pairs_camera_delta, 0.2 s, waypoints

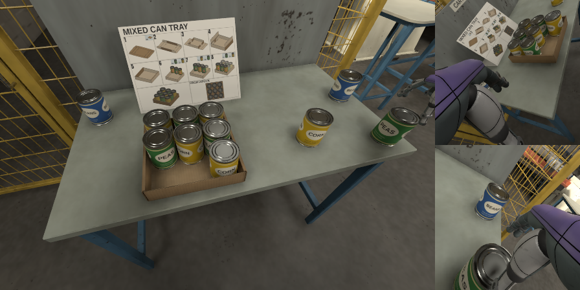R 592 -116 572, 1 53 85, 4 -85 53, 96, tips 15 -10 123, 24 104 125, 6 105 125, -10 40 66. L -492 69 198, 0 64 77, -51 66 -55, 96, tips 15 10 124, 24 -104 125, 6 -105 126, -10 -40 66. Base. Head -14 50. Camera 1354, 0 -64 -77

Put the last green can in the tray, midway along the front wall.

R: position x=+0 y=+17 z=+20 rotation rx=+0.0 ry=+0.1 rz=-0.1 thumb thumb_x=+0 thumb_y=-1 thumb_z=+1 index index_x=+0 index_y=+0 index_z=+0 middle middle_x=+0 middle_y=+0 middle_z=+0 ring ring_x=+0 ring_y=+0 ring_z=-1 | L: position x=+0 y=+0 z=+0 rotation rx=-0.1 ry=+0.1 rz=+0.4 thumb thumb_x=+0 thumb_y=+0 thumb_z=+0 index index_x=-1 index_y=+0 index_z=+0 ring ring_x=+0 ring_y=+0 ring_z=-1 | base forward=+0 left=+0 turn_left=+0.0 | head pan=+0.1 tilt=+0.0
